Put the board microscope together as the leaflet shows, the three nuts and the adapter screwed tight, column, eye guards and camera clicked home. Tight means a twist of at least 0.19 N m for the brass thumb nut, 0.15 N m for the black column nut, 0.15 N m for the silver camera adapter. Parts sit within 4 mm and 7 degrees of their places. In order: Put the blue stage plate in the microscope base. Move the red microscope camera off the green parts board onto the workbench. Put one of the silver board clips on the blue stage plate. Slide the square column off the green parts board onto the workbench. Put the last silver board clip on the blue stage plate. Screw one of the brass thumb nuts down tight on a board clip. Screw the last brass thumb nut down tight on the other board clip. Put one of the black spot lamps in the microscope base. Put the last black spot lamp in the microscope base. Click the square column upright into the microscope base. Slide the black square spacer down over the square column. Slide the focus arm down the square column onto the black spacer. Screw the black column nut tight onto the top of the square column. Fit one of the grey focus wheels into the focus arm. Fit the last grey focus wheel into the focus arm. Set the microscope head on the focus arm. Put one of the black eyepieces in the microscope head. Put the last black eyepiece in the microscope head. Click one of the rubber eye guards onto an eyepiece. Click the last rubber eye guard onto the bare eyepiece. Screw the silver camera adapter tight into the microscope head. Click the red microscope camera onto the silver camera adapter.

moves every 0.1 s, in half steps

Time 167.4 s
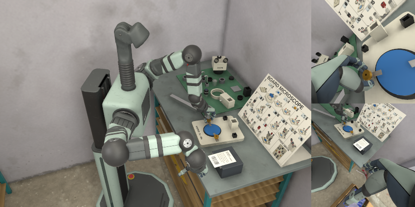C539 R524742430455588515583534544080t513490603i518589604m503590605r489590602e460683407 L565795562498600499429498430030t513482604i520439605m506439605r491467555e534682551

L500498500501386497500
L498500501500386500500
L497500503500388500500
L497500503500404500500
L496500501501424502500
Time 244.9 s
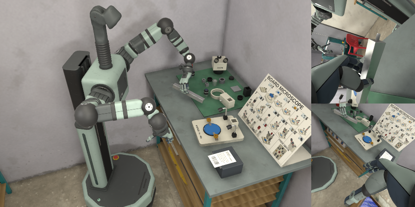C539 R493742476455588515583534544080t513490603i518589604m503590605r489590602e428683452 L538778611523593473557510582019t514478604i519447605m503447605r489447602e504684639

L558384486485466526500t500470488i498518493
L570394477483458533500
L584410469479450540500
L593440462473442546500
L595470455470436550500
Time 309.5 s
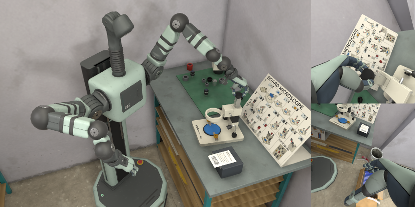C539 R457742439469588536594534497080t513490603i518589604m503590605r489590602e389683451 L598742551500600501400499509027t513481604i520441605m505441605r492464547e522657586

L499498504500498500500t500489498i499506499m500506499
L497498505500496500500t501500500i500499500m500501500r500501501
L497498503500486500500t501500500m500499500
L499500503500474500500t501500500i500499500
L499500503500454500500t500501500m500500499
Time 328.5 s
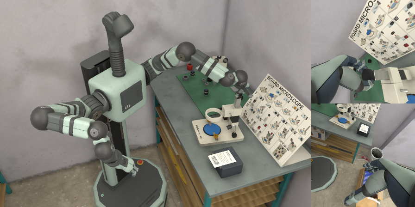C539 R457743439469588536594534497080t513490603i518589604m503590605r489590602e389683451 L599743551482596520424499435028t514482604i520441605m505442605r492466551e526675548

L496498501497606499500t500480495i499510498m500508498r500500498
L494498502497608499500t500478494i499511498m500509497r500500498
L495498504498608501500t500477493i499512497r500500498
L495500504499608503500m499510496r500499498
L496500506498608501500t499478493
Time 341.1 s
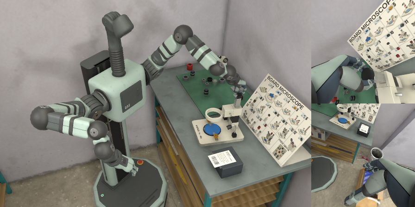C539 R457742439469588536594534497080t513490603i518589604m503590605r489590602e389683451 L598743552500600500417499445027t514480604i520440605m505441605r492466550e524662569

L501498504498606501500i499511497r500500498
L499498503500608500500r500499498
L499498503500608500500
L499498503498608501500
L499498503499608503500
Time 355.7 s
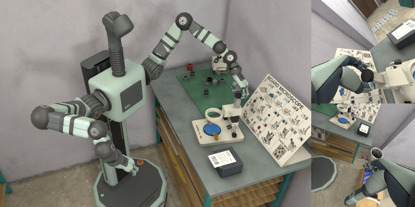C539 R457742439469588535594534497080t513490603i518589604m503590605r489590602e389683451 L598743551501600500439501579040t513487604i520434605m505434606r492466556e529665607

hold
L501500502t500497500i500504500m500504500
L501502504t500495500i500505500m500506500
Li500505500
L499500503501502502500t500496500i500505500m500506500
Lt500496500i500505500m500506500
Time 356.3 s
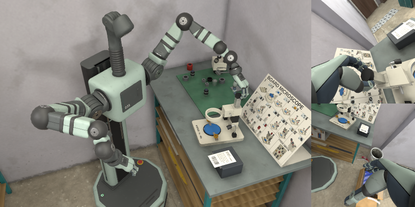C539 R457742439469588535594534497080t513490603i518589604m503590605r489590602e389683451 L598744551500600500439500579031t513483605i520439605m505440606r492466556e529666607

Lt500499500i500501500m500501500
Lt500490498i499505499m500504498r500500499
L497498503500502500500t501480495i499509498m500509496r500500497
Lt502475492i498513496m500512495
L498498501499504498500
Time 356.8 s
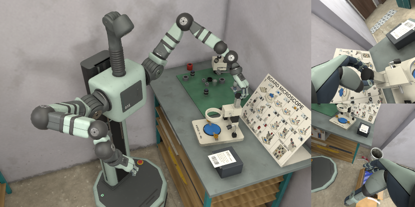C539 R457742439469588535594535497080t513490603i518589604m503590605r489590602e389683451 L598744552500600500441500580027t513481604i520440605m505442605r492466553e530666607

L498498501499506498500t502475492i498515496m499514495r500500498
L498498501500510500500r500500498
L498498501500520500500r500500498
L496498501500534500500m500512495r500500498
L499498503500548500500
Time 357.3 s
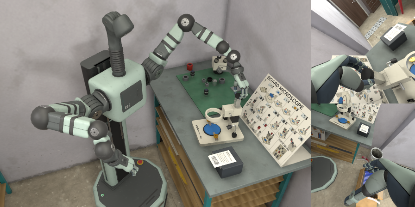C539 R457742439469588535594535497080t513490603i518589604m503590605r489590602e389683451 L598744551500600500458500591026t516481604i520441605m504443605r492466550e532668608

L496498501500558500500r500500498
L496498501500562500500t496475491m501511496r500499498
L494498500498562501500
L492498501498564501500t489476492r500499499
L494498502500562500500
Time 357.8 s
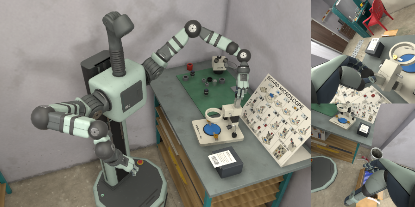C539 R457742439469588535594535497080t513490603i518589604m503590605r489590602e389683451 L598744551500600500508500600024t522479604i519441605m504443605r492465548e540675605

L499498503500552500500t486477492r500499499
L501498502500540500500t485477492m501513495
L505498503500524500500
Lt484479491i499509497m501514494
hold
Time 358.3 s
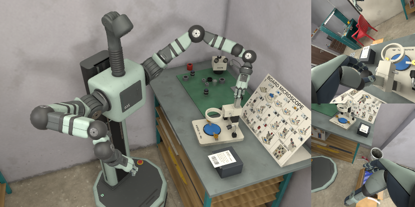C539 R456742439469588536594534497080t513490603i518589604m503590605r489590602e389683451 L597744551500600500538500593021t522477604i519444605m504442605r492464547e545681602

hold
L507498502499496498500t495489498i500505499m501508498
L504498501t505498500i500501500m499501500
Li499501500m499500500
L503500501500502500500t502499500i499501500
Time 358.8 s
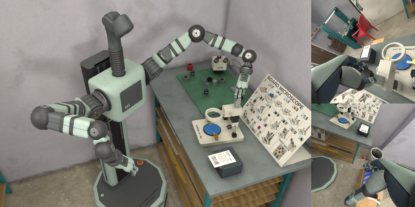C539 R457742439469588535594534497080t513490603i518589604m503590605r489590602e389683451 L598744551500600500537500593027t522480604i520441605m503440606r492464547e545680602

Li499500499m500500499
L503500501500500500500t500500499m500499499
Lt500504499i499497499m500495499
Lt495508500i499493500m501492500r500501504
Lt492508500i499492500m501495500
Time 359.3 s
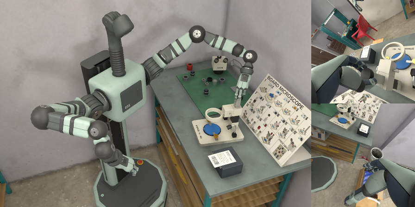C539 R457742439469588535594535497080t513490603i518589604m503590605r489590602e389683451 L598744551500600500538500592034t521483604i520437605m504435605r492464548e546681602

Lt493503500i500496500m501499500r500501504
Lt495504500i500496500m501498500r500501504
Lr500501504
L496498501i500498500
L496496501
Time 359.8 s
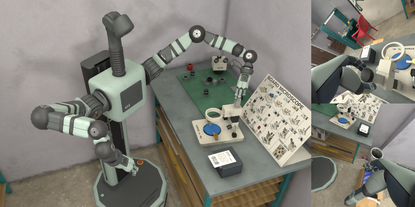C539 R457742439469588535594534497080t513490603i518589604m503590605r489590602e389683451 L598744551500600500538500593046t513490604i519431605m505431605r492466555e545681602

L498486501r500500501
L496476501500502500500
L496472501
L498474501
L498484501
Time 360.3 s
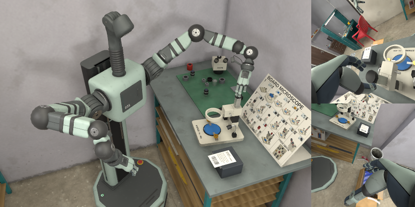C539 R457742439469588535594534497080t513490603i518589604m503590605r489590602e389683451 L598738551500600500539500592047t513490604i519431605m505431605r492466555e544680602

hold
hold
L500490515505488503500t499502500i501499500m500498500
L505478530513474508500t499503500i501497500m500497500
L510464551521454514500m500497500
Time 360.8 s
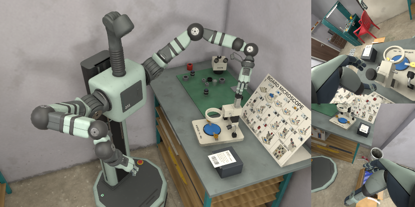C539 R457742439469588535594535497080t513490603i518589604m503590605r489590602e389683451 L599735556495600506526495597050t512492604i520429605m505429605r492466555e543678602

L516458570529438518500t500502500
L516460583533428519500
L516466589537424518500
L516474596540422514500
L513484599542422512500
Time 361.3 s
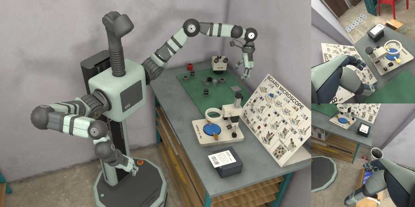C539 R457742439469588535594534497080t513490603i518589604m503590605r489590602e389683451 L603726580467591525462463585053t512493604i520428605m505428605r492466555e538671601

L510494604542424507500
L510500610544424505500
L507502615546424500500
L505502620549428495500
L502502625553430489500
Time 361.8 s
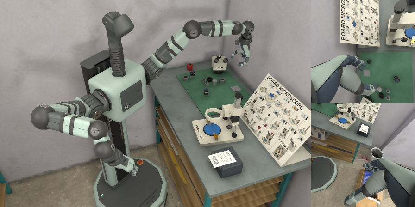C539 R457742439469588535594535497080t513490603i518589604m503590605r489590602e389683451 L605725612447579529422441519053t513493604i520428605m505428605r492466555e538670593

L499506626554432485500
L495520623553438483500
L495538617551444484500
L496564600545456483500
L497586581537468484500
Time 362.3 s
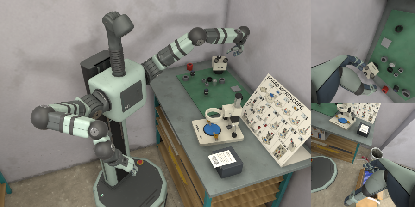C539 R457742439469588535594534497080t513490603i518589604m503590605r489590602e389683451 L604735641442574534421460453053t513493604i520428605m505428605r492466555e544677588

L495598563529478486500
L492604549525484488500e531548513
L493606542522488489500
L494604540520488489500
L496604539520488489500
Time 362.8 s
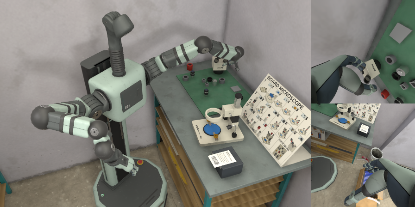C539 R457742439469588535594534497080t513490603i518589604m503590605r489590602e389683451 L604761653444573540426479436053t513493604i520428605m505428605r492466555e553691591

L496604539522488489500
L493598538520488489500
L495588535517490488500
L496568527512492492500
L495544516509494495500
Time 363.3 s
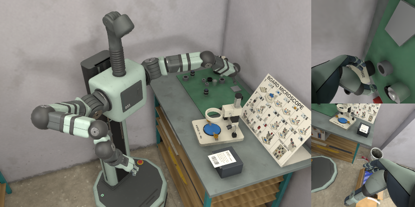C539 R457742439469588535594535497080t513490603i518589604m503590605r489590602e389683451 L603786663446570547432497426053t513493604i520428605m505428605r492466555e559714593

L496520508
hold
hold
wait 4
L497498499
hold
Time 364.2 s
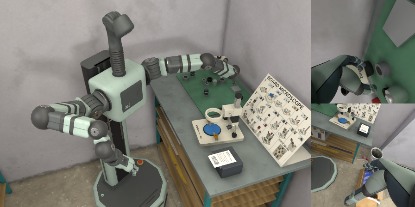C539 R457742439469588535594535497080t513490603i518589604m503590605r489590602e389683451 L603788664446570548433499426053t513493604i520428605m505428605r492466555e559717593

hold
hold
L498512501499500498500
L496526501
L496536501499502498500
L497540499
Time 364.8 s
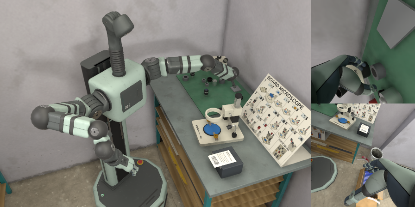C539 R457742439469588535594535497080t513490603i518589604m503590605r489590602e389683451 L603793664447570548433499426053t513493604i520428605m505428605r492466555e559720593

L496536499499502498500
L496528501
hold
L498502501
hold
hold
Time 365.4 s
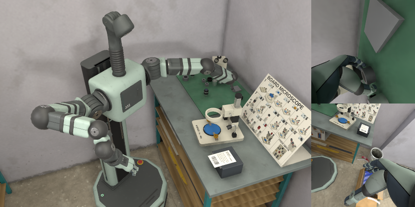C539 R457742439469588535594535497080t513490603i518589604m503590605r489590602e389683451 L603800664448571548432500427053t513493604i520428605m505428605r492466555e559725594

Lt500497500i500503500m500502500
Lt500494500i500506500m500505500
hold
Lt500495500i500505500m500505500
Lt500496500i500505500m500505500
Lt500496500i500505500m500505500
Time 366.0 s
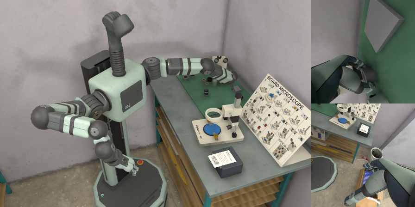C539 R457742439469588535594535497080t513490603i518589604m503590605r489590602e389683451 L603800664448571548432500427039t513487604i520435605m505435605r492466555e559725594

Lt500496500i500504500m500505500
Li499501500m500502499
Lt501483497i499507499m500507498r500500498
Lt503471492i498512498m500512496
Lt503468489i498515496m500515495r500500497
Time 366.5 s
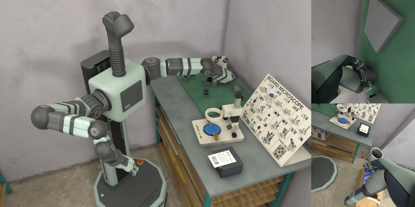C539 R457742439469588535594535497080t513490603i518589604m503590605r489590602e389683451 L603800664448571548432500427034t513483604i520437605m505437605r492466554e559725594

Lt503468489i498517496m499517495
L496496501m499517494r500500498
L498486501i499518496r500500498
L498474501i499517496r500500498
L497470499
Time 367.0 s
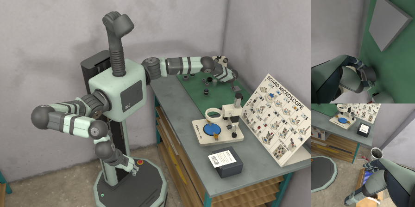C539 R457742439469588535594535497080t513490603i518589604m503590605r489590602e389683451 L603796664448571548432500427033t513483604i520438605m505438605r492466551e560723593

L497472499m500516495r500500498
L498482501
hold
Lr500499498
hold
L497494499
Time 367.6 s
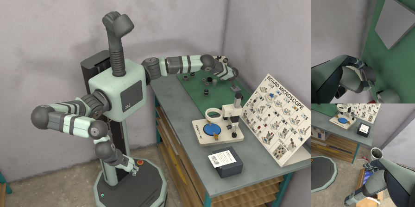C539 R457742439469588535594535497080t513490603i518589604m503590605r489590602e389683451 L603794664448571548432500427033t513483605i520438605m506438605r492465548e559719593

L495476497
L494450496501502502500m499516494r500499499
L491416490499504504500
L488386489499504504500
L486370488499504504500
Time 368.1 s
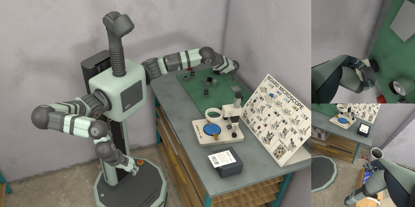C539 R457742439469588535594535497080t513490603i518589604m503590605r489590602e389683451 L602777662448570549430498428033t513483605i520438605m505438605r492464546e557704592

L483364487500506506500
L482364485499506509500
L480370477498510513500
L460402448496524527500
L440436416496538541500
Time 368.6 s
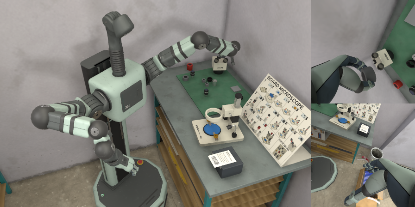C539 R457742440469588535594535497080t513490603i518589604m503590605r489590602e389683451 L595744655445564554423487437033t513483605i520438605m505438605r492464546e545679584

L427468397495546550500
L422492386492550555500
L422502382492552559500
L428504380492552559500
L445506373492554561500
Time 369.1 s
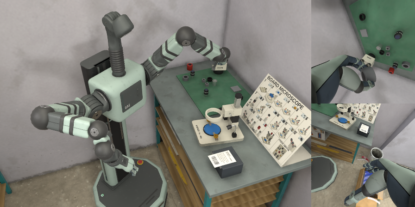C539 R457742439469588535594535497080t513490603i518589604m503590605r489590602e389683451 L576739625450540577420444478033t513483605i520438605m505438605r492464546e525664564

L459506366491558564500e445494440
L473506362492560566500
L479506364490560566500
L485506362490558568500
L492504362492558566500
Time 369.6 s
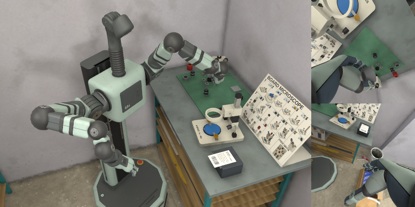C539 R457742439469588535594535497080t513490603i518589604m503590605r489590602e389683451 L569739593476525594460409514033t513483605i520438605m505438605r492464546e512665549

L509504365491558564500
L525504368490556562500
L541504371490554562500
L549504377492552559500
L551512385492550555500
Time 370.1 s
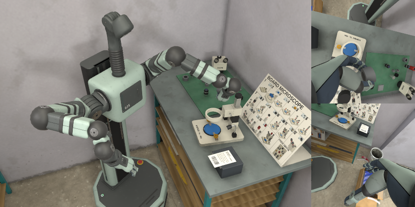C539 R457742439469588535594534497080t513490603i518589604m503590605r489590602e389683451 L578739553516530594533409524033t513483604i520438605m505438605r492464546e516677538

L547520392491546551500
L540552416494536542500
L532590442497526528500
L524610463496518520500
L516606478496512514500
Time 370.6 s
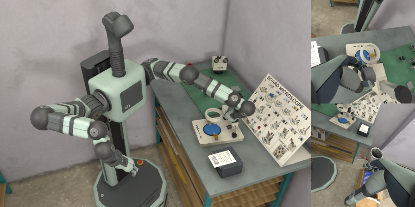C539 R457742439469588536594534497080t513490603i518589604m503590605r489590602e389683451 L588756532532542585567427511033t512483604i520438605m505438605r492464546e532701534

L510580497498506507500
L502546512499504503500
L499520515
hold
hold
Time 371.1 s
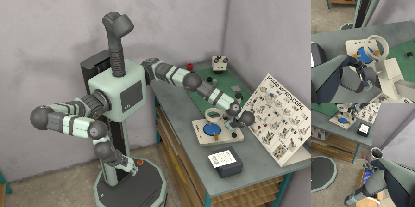C539 R457742439469588536594534497080t513490603i518589604m503590605r489590602e389683451 L590768532533544584570429509033t512483604i520438605m505438605r492464546e535708534

hold
hold
hold
L497500505
L498500507
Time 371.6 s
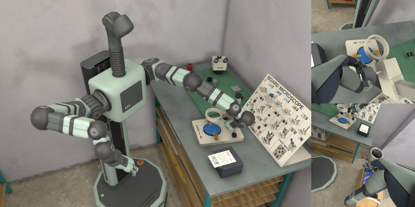C539 R457742439469588536594534497080t513490603i518589604m503590605r489590602e389683451 L590768532533544584570429509033t512483604i520438605m505438605r492464546e535708534

hold
hold
L500498513
L498498521501502502500
L499498517
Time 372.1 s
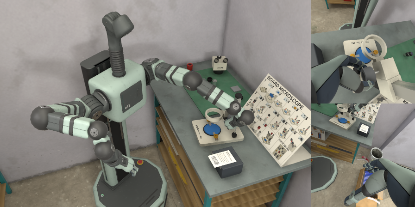C539 R457742439469588536594534497080t513490603i518589604m503590605r489590602e389683451 L590768534533544584570430509033t512483604i520438605m505438605r492464546e535706534

hold
hold
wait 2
L499500509
L497500511
L497498511
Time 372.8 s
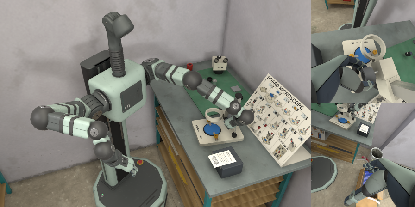C539 R457742439469588536594534497080t513490603i518589604m503590605r489590602e389683451 L590768535534544583570430509033t512483604i520438605m505438605r492464546e534706534

L498498513t505468489
L498500513502498499500
hold
hold
L497498511
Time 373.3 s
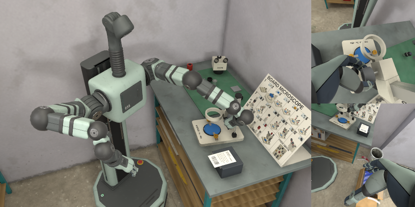C539 R457743439469588536594534497080t513490603i518589604m503590605r489590602e389683451 L589768536534543584570429508033t511483604i520438605m505438605r492464546e534705534

hold
L497498511
hold
Lt508468489
hold
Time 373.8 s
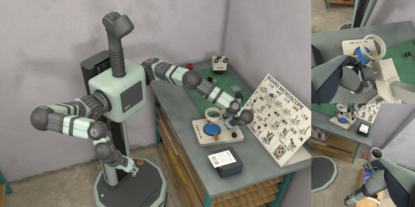C539 R457743439469588536594534497080t513490603i518589604m503590605r489590602e389683451 L589768536534543584570429508033t511483604i520438605m505438605r492464546e534705534

hold
hold
L496498508
L497500503t502467488m499514495
hold
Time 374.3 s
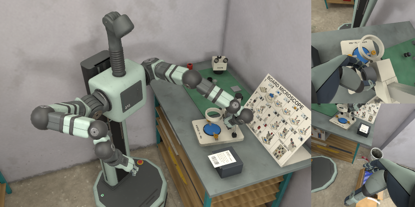C539 R457742439469588535594534497080t513490603i518589604m503590605r489590602e389683451 L589768537533543584570429509033t515484605i520438605m505439605r492464546e534704534

L498500501
L501500502
hold
L499498503
hold
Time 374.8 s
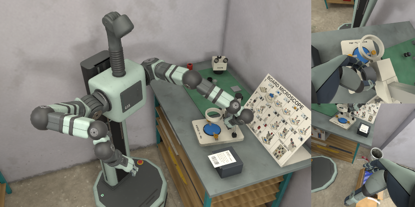C539 R457742439469588536594534497080t513490603i518589604m503590605r489590602e389683451 L589768537533543584570429508033t515484605i520438605m505439605r492464546e534705534

L497500503t501468488i499516496
hold
hold
L497500511
L495500518
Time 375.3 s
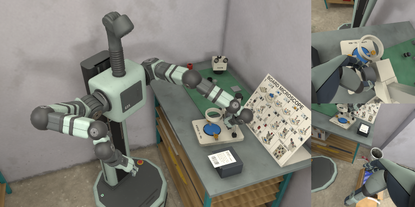C539 R457742439469588536594534497080t513490603i518589604m503590605r489590602e389683451 L589768538533543584570429508033t513484604i520439605m505439605r492464546e534704534

L496498520
L495498518
L498500513
L499500509
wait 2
L498500507t501483496i499508498m500508498
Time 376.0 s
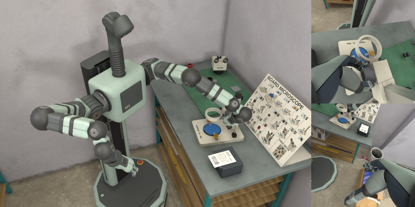C539 R457742439469588536594534497080t513490603i518589604m503590605r489590602e389683451 L588768540533543584570429508033t512485604i520439605m505438605r492464546e533701534

L497500505t500501500i500501500m500501500
Li500499500m500499500
L499498504
L499498504t501499500i500498500m500499500
Lt501500500i500498500m500499500
Lt501504500i500494500m500495500
L499498503t501508500i500489500m500491500r500501504
L494494494i500486500m500492500r500502505
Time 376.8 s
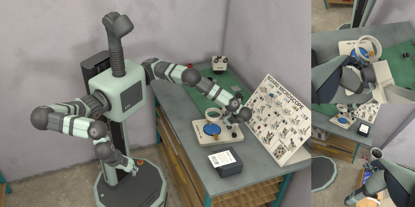C539 R457742439469588536594534497080t513490603i518589604m503590605r489590602e389683451 L588768540533543584570429509045t512490604i520433605m505432605r492464547e533702534

L491490484t500504500i500488500r500502506
L491488480i500497500r500501505
L492488482i500504500r500500504
L493494492
L497498499i500504500
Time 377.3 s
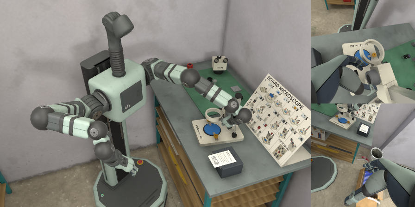C539 R457742439469588536594534497080t513490603i518589604m503590605r489590602e389683451 L586765535533543584570429508055t512494604i520426605m505427605r492466555e532702533

Lm501500500
hold
L499496504
L499482504
L499462503
L499442503
